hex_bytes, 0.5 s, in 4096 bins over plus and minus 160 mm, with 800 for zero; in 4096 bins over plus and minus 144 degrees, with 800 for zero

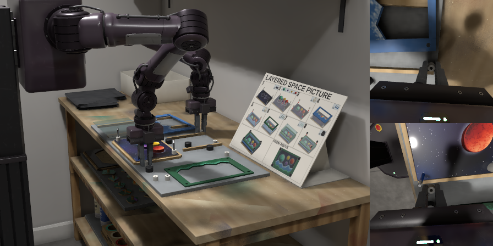R -128 583 1530, 0 100 0, 92 0 40, 14. L 60 580 1874, 0 100 0, 92 0 39, 15. Base. Camera 609, 0 28 96, 100 0 0

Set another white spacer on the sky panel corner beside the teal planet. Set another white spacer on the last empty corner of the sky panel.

88D7B94A38008038DEFFF8236EB4B38027FB7F9FFF800800800
